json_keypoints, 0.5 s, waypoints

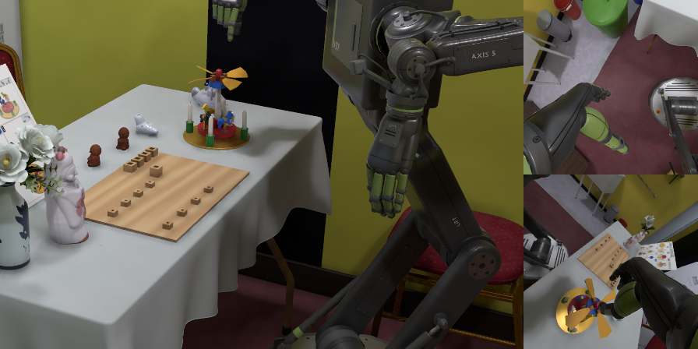R 225 -490 1042, 1 0 -100, 45 89 1, 32, tips 15 14 124, 15 80 126, 6 43 74, -10 40 66, -21 39 60. L 140 429 1030, -46 -32 -83, -68 -47 56, 96, tips 15 12 123, 21 -106 124, 4 -106 125, -13 -107 122, -28 -104 102. Base. Camera 721 1685 1635, -24 -88 -41, -97 24 6
{"right": {"points": [224.1, -489.8, 1161.5, 213.6, -513.0, 1041.4, 237.0, -466.4, 1041.7], "thumb": [14.8, 14.3, 124.4], "index": [14.7, 79.7, 125.7], "middle": [6.0, 43.3, 74.0], "ring": [-9.8, 40.1, 65.9], "little": [-21.5, 38.8, 59.9]}, "left": {"points": [195.6, 467.6, 1128.8, 100.4, 402.0, 1062.4, 179.1, 456.7, 997.0], "thumb": [15.1, 12.0, 123.1], "index": [21.1, -105.7, 124.2], "middle": [4.0, -106.2, 125.3], "ring": [-12.5, -106.9, 121.5], "little": [-28.1, -104.4, 102.2]}, "base": [0.0, 0.0, 0.000]}

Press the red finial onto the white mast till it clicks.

{"done": true}
